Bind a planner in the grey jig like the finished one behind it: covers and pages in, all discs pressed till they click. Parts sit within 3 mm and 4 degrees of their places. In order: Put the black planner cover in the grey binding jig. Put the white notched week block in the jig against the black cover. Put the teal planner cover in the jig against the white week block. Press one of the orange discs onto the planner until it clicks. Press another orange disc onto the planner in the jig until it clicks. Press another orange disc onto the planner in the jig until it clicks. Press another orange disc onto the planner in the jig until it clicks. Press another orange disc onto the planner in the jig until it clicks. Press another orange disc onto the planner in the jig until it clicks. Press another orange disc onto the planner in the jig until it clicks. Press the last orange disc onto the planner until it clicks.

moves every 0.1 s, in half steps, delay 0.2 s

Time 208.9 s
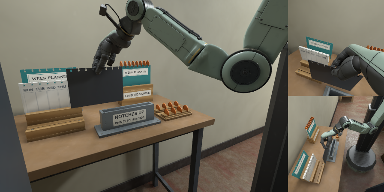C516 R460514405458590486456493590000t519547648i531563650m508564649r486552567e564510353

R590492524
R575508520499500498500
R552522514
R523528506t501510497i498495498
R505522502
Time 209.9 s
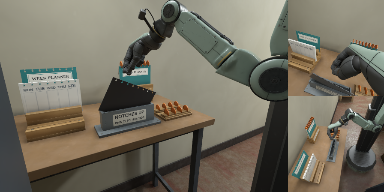C516 R485516412459590485456494590000t519551647i530561650m508562648r486552567e581514347

R511504499501500506500t501495500i501510501m500508501r500498505
R519506497501500511500t500482501i502517500m500516501r500497511
R528508493503502514500t500478501i501520500r500499508
R534512492502502517500i499514500m500514501r500499507
R536516491504500521500
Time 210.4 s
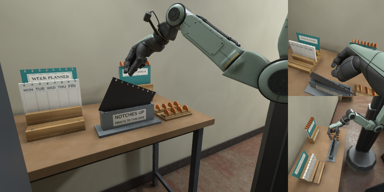C516 R488517412453587486456491590013t520541648i532573650m508573649r487549575e585514344

R535518494505502522500
R533520494502502521500i500501500
R524520495503500519500
R515520495504502516500
R507518496503502514500
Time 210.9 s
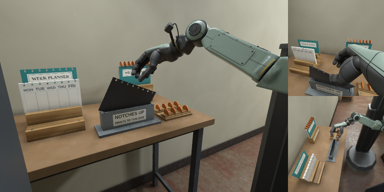C516 R497521410438577489460481590036t519528648i530583650m508584650r487549579e598514330

R504514500501502511500
R503508501
hold
hold
hold
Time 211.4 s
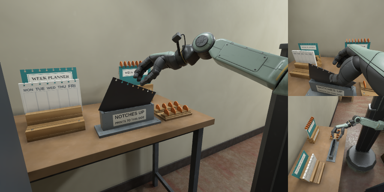C516 R498524409430571491463476590036t519528648i531584650m508584650r487549579e603513323

R495512498501498502500
R487526497
R483532497
R482532500
R487528500
R491520500
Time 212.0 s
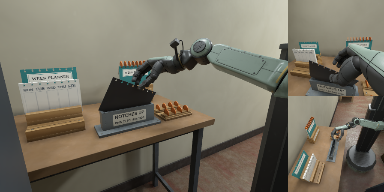C516 R496529409430571490463475589036t519528648i531584650m508584650r487549579e603513323

R496510500
hold
hold
R500500500t500501501i500498500m500498500
Rt500504501i500494500m500494500
Rt500505500
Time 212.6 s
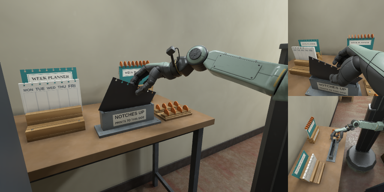C516 R493534409430571491463475589036t519528648i531584650m508584650r487549579e603513324

Rt500506500i500494500m500494500
Rt500506500i500494500m500494500
Ri500494500m500494500
Rt500505500i500494500m500494500
Rt500506500i500494500m500494500
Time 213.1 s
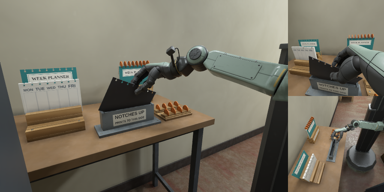C516 R493534409430571491463475589019t520536649i531574650m508575650r487549579e603513324

Rt500506500i500494500m500494500
Rt500506500i500494500m500494500
Rt500506500i500494500m500494500
Rt500506499m500496499
Rt500502499i500498499m500498499
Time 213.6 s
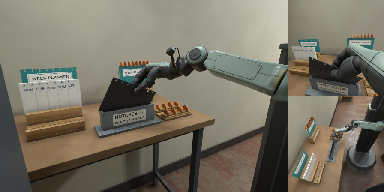C516 R493534409430571491463475589002t520544649i531565651m508565651r487549579e603513324

Rt500506498i499497498m500497498r500500499
Rt501511496i499495498m499494497r500500496
Rt501514496i499494498m499493497
Rt501513496r500500496
R498498501i498494498r500500497
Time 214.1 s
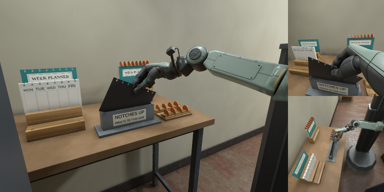C516 R493534409430571491463475589000t520546649i531563650m508563650r487549577e603513324

R496494504498500496500r500500497
R495490507495500494500r500501497
R494488510494500492500
R494488510493500490500r500501497
R494486510491500491500
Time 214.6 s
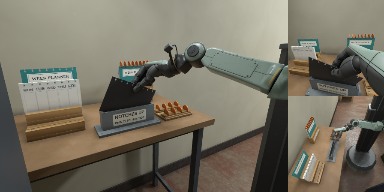C516 R493533410432573489462478590000t519546649i530563650m508563650r487549572e602514326

R493486508494500492500r500501497
R490482507495500489500
R490478507497500486500
R489474505501500484500r500501499
R487474502503500483500
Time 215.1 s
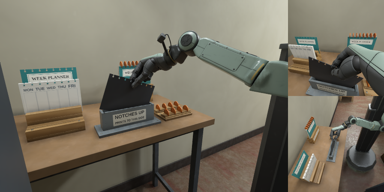C516 R491528412439578484461488591000t519546649i530563650m508563650r487551568e596515333

R488474499503500480500
R488474499504500482500
R487472500504500482500
R487472500503500480500
R484476499505498479500
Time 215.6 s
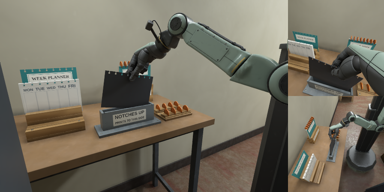C516 R488522413453587487459492591000t519546649i530563650m508563650r486552567e588515341

R482482496508498480500
R487486496505500484500
R491490496504500489500
hold
hold
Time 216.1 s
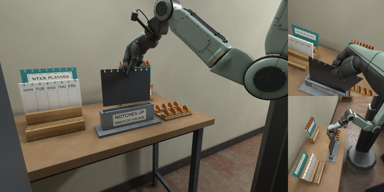C516 R485517412469595491458494591000t519546649i530563650m508563650r486552567e578513348

R500500500
hold
R500502500
R499508503498498501500
R498514505496496502500
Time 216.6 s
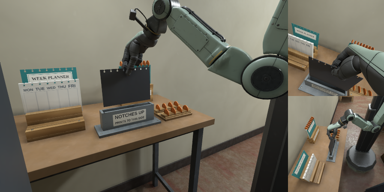C516 R485517412470595492458494590000t519546649i530563650m508563650r486552567e576513349

R499520507497496504500
R500526504
R499532503500498500500
R499536503
R499546503497500499500
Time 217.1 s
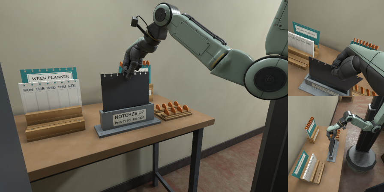C516 R484522413469594489455495589000t519546649i530563650m508563650r486552567e578513348

R497552504
R498554505
R498550505499500498500
R499536503
R500522500
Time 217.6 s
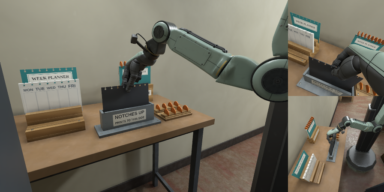C516 R484536414470594487455497589000t519546649i530563650m508563650r486552567e581514346

R502510499
hold
R500500500
hold
Rt501510497i499495498m500496498
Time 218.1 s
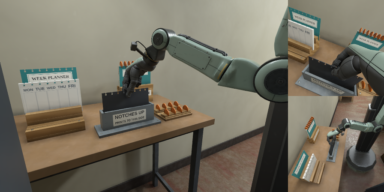C516 R484540415470595487455498589000t519546649i530563650m508563650r486552567e582514345

R500498500t500503499i500498499m500498499
Rt500499500i500501500m500501500
R500498500
R500498500i500501500m500501500
Rt500499500i500501500m500501500
Rt500497500i500503500m500503500
Rt500493500i500508500m500507500r500499503
Rt500493500i500509500m500509500r500499506
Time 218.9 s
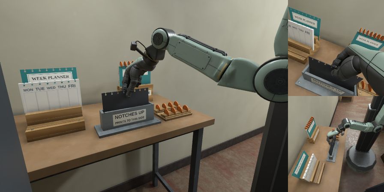C516 R484540415470595487455498589001t519544649i531565650m508565650r486552567e582514345

Rt500496500r500499506
Rr500499507
Rt500501500i500500499m500500499r500499506
Rt500498500i500503500m500503500r500498505
R500498500t500494500i500507500m500507500
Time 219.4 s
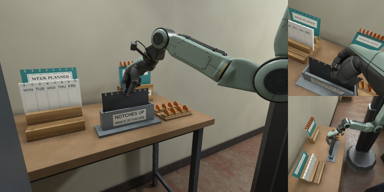C516 R484540415470595487455498589017t519537649i531574650m508574650r487550574e582514345

R500494500t500491500i500510500m500510500
R500488500t500489500i500511500m500510500
R500476500t500491500i500508500m500508500
R500464500i500505500
R493446499
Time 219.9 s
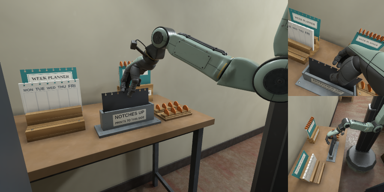C516 R484539415470595487455498589036t519529649i531584650m508584650r487548579e582514346

R480434497501500502500
R449446492500500504500
R418468488501498506500
R404480488501498506500
R402482487501498506500
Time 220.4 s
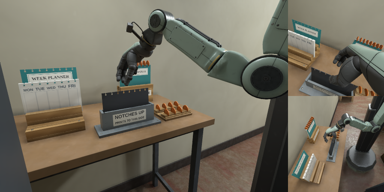C516 R478525414468594488455496589046t519524649i531589650m508588650r487548579e575513350

R402480487504498507500
R402482487505498509500
R402482487503498510500
R403482486502498508500
R402482487502500508500
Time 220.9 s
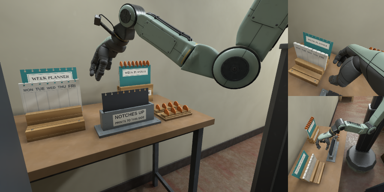C516 R451519411463592489454492588046t519524649i531589650m508589650r487548579e558508356

R402482487503500510500
R403482486505498509500
R407486489504498507500
R420500493502498508500
R442516500
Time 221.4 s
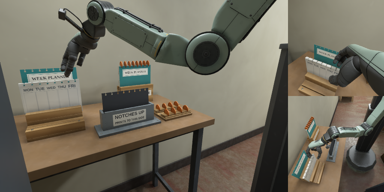C516 R423514407457590490453487587046t519524649i531589650m508589650r487548579e541499358

R466524504
R488524506
R500516504
hold
R501500502501500502500
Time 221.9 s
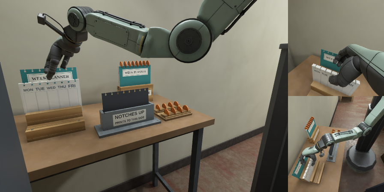C516 R409518407454588490452485587046t519524649i531589650m508589650r487548579e532493360

hold
hold
R500510500t500504500i500498500m500498500
R499522503500502500500t500508500i500495500m500495500
R499532503m500495500
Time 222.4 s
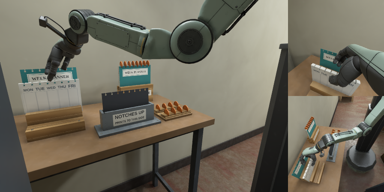C516 R409519407454588491453484587046t519524649i531589650m508589650r487548579e532493360

R498534501t500506500i500495500m500495500
R500528500t500505500i500495500m500495500
R500520500t500505500i500495500m500495500
Rt500505500i500495500m500495500
Rt500505500i500495500m500495500
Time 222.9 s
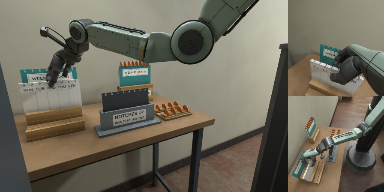C516 R408526408454588491453484587030t519533649i531582650m508581650r487548579e533494359

Rt500505500i500495500m500495500
Rt500505500i500495500m500495500
Rt500505500i500495500m500495500
Rt500505500i500495500m500495500
Ri500499500m500494500
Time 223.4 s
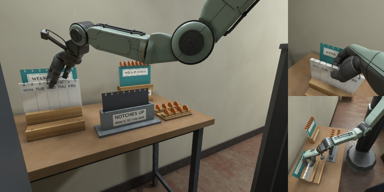C516 R409527408453588491453484587014t519541649i531574650m508573650r487548579e533494359

Rt500505498i500498499m500498499
R500502500t501512496i499495498m500496497r500501498
Rt502519493i498491497m499493495r500500496
Rt502520493i498490497m499491496
Rr500500497
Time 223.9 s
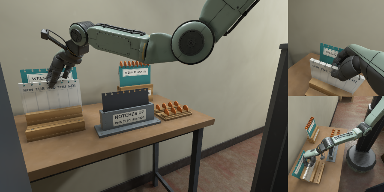C516 R409527408453588491453484587008t520543649i531571650m508570650r487548579e533494359

R502496499r500500497
R502484499496500500500r500500497
R500466500490500498500r500501497
R501442502489502496500r500501497
R507428501492502497500
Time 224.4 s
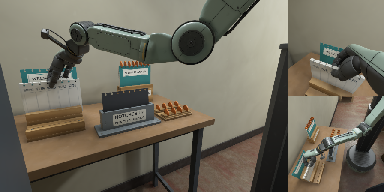C516 R409527408454588490453485587007t519544649i530571650m508570650r487548573e533494360

R530424503r500501497
R560430503
R585444504
R599460501r500502499
R604470501497498499500
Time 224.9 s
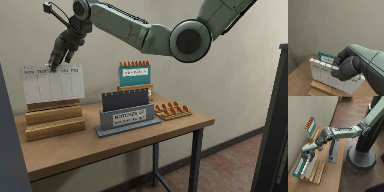C516 R415509408455588486454491589007t519544649i530570650m508570650r487550569e534493361

R603474504
R604476506
R606480502
R606482502
R607484504
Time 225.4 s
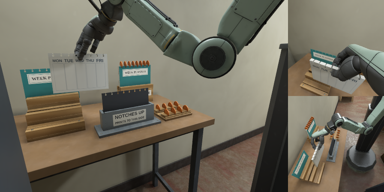C516 R443500409454588485454491588007t519544649i530570650m508570650r487552568e550503360

R607488504498500496500
R605492503
R594494504
R578496503
R557496502
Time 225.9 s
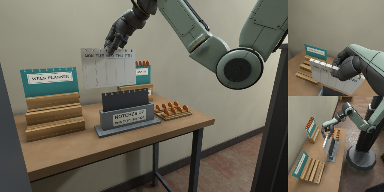C516 R472496409455588484454492588007t519544649i530570650m508570650r487552568e566510357

R537498502
R517498503
R504500500
hold
hold
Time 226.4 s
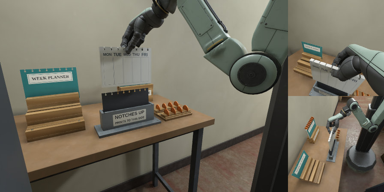C516 R486495410455588484454493588007t519544649i530570650m508570650r487552568e573512355

R502514499
R502530499503500501500
R500548500505500502500
R498560501
R498564501
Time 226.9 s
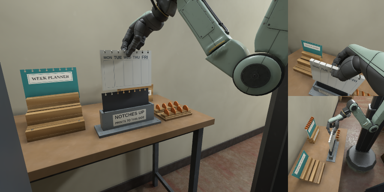C516 R486499410456588485454492588007t519544649i530570650m508570650r487552568e575513353

R497558504
R500544504
R501528502
R500510500
R500500500
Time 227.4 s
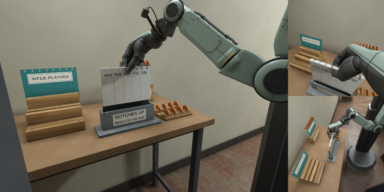C516 R485515410455588486454491588007t519544649i530570650m508570650r487552568e583514345

hold
hold
R501506502
R501516502502500499500
R500520500
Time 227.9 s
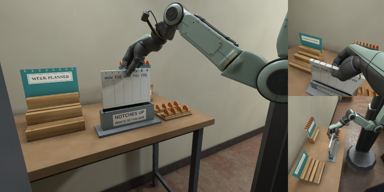C516 R485517411455588486454491588007t519544649i530570650m508570650r487552568e584514345

R500522500
R500528500501502502500
R500534500504502503500
R500536500506500504500
R502536499506500504500
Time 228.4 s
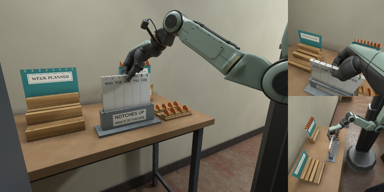C516 R485523411455588487454490588007t519544649i530570650m508570650r487552568e586515343

R503530501506500504500
R501522502506500504500
R500510500
hold
hold
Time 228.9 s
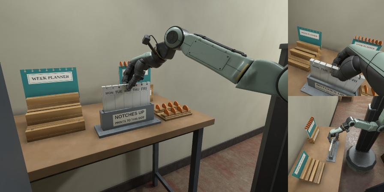C516 R485532411453588492454484587007t519544649i530571650m508570650r487552568e591515338

Rt502514495i499493497m500494497
Rt501505499i500498499m500498499
Rt500499500i500501500m500501500
hold
Ri500501500m500501500
Rt500498500i500501500m500501500r500499501
R500500500t500494500i500505500m500505500r500498505
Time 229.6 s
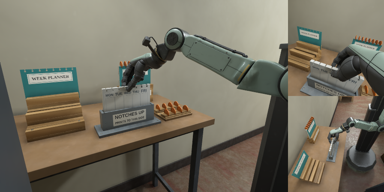C516 R485532411452588492455483587010t519542649i531572650m508571650r487552568e591515338

Rt500491500i500508500m500508500r500499506
Rt500492500r500499507
Ri500503500r500499506
Rr500498505
Rm500501500
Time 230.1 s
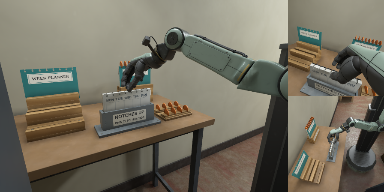C516 R485532411452588492455483587025t519535649i531579650m508578650r487550574e591515338

Rt501496500i500504500m500504500
R500496500m500504500r500500501
R500492500
R500484500
R498472501t500499500
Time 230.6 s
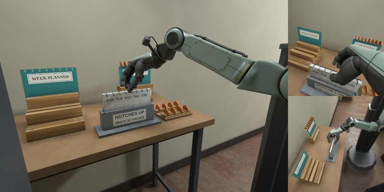C516 R485532411452588492455483587033t519530649i531583650m508582650r487548579e591515338

R487462502
R462456506497500499500
R435458508
R410466512496498497500
R399472513495498498500
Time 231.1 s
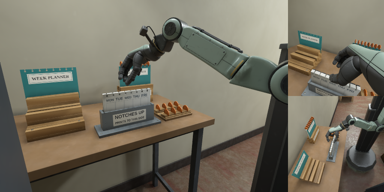C516 R481523412452588492455484588036t520529649i531584650m508583650r487548580e586515342

R399472513
R399470513497500499500
R398470511496500500500
R399472513
R397472514497500499500
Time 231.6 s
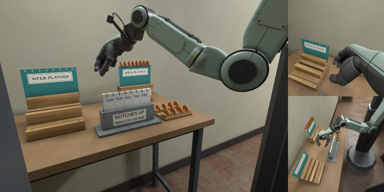C516 R454515415454588488454488588036t520529649i531584650m508583650r487548580e563509356

R396472512497500499500
R399472513497500499500
R399472513496500502500
R399472513496500502500
R404478515497500499500
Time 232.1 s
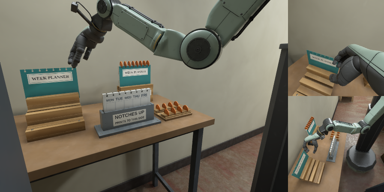C516 R426507419456588484453492588036t520529649i531584650m508583650r487548580e539495366

R420494516498500501500
R442512514
R470524511
R490522507
R500514504
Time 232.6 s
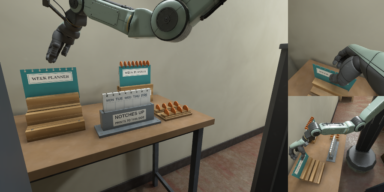C516 R402504422456588481452495588036t520529649i531584650m508583650r487548580e521478372

R501504502500500500500
hold
hold
R501512502t500504500i500497500m500497500
R499524503t500506500i500495500m500494500
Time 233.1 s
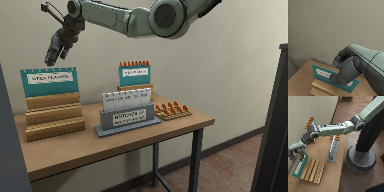C516 R401507423456588481452495588036t520529649i531584650m508583650r487548580e520477373

R499532503i500495500
R499532503t500505500i500495500m500494500
R501528502t500504500i500495500m500494500
R500520500t500504500i500495500m500494500
R500510500t500505500i500495500m500494500
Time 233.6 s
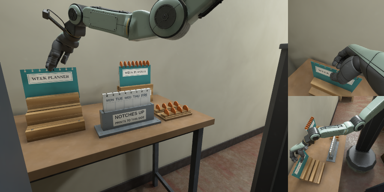C516 R401513424456588481452495588024t520535649i531578650m508577650r487548580e521477373

Rt500505500i500495500m500494500
Rt500505500i500494500m500494500
Rt500505500i500494500m500494500
Rt499505500i500494500m500495500
Rt499505500i500494500
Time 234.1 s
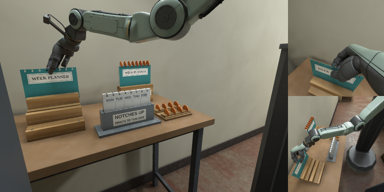C516 R400516424456588481453495588008t520542649i531570650m508567650r487548580e521478373

Rt500502499i500497499
Rt501505498m500497498r500500499
Rt501510496i499497498m500494497r500500496
Rt501513495i498495498m500493496
Rt501512496r500500496
